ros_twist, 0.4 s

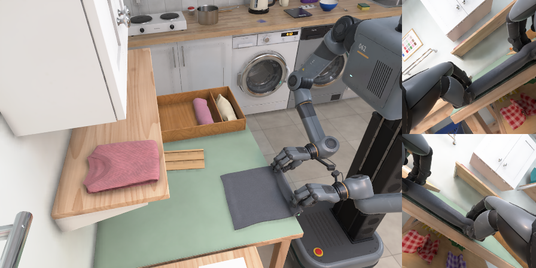R 410 27 850, 71 3 -71, 71 0 71, 5, tips 17 38 123, 25 60 125, 6 58 124, -14 43 56. L 411 191 850, 71 -3 -71, -71 -1 -71, 7, tips 17 -36 122, 25 -60 124, 6 -59 123, -14 -43 56. Base. Camera 823 735 1699, -12 -76 -64, -98 19 -5

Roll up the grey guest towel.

right_twist: {linear: {x: 0.009, y: 0.000, z: 0.018}, angular: {x: 0.01, y: 0.67, z: 0.00}}
right_gripper: {position: 0.000}
right_thumb: {thumb_x: 0.000, thumb_y: 0.000, thumb_z: 0.000}
right_index: {index_x: 0.000, index_y: 0.000, index_z: 0.000}
right_middle: {middle_x: 0.000, middle_y: 0.000, middle_z: 0.000}
right_ring: {ring_x: 0.000, ring_y: 0.000, ring_z: 0.000}
left_twist: {linear: {x: 0.010, y: 0.001, z: 0.021}, angular: {x: -0.01, y: 0.66, z: 0.00}}
left_gripper: {position: 0.000}
left_thumb: {thumb_x: 0.002, thumb_y: -0.004, thumb_z: -0.001}
left_index: {index_x: -0.001, index_y: 0.004, index_z: 0.001}
left_middle: {middle_x: 0.000, middle_y: 0.003, middle_z: 0.002}
left_ring: {ring_x: 0.000, ring_y: 0.000, ring_z: 0.000}
cmd_vel: {linear: {x: 0.000, y: 0.000}, angular: {z: 0.000}}
